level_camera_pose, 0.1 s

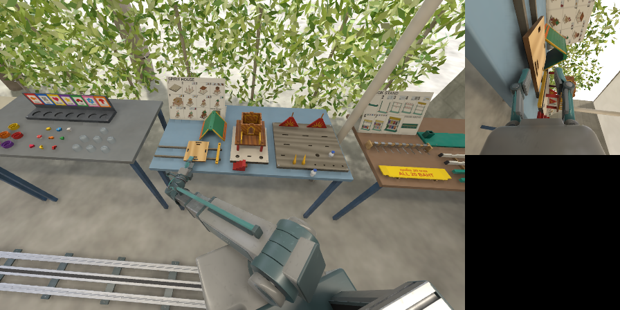R -248 887 640, 23 16 96, 4 -99 15, 44. Base. Camera 909, 0 79 61, 100 0 0
R438722410523516596504401515044 B500500500

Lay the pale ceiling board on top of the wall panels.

R438723411523516596504401515044
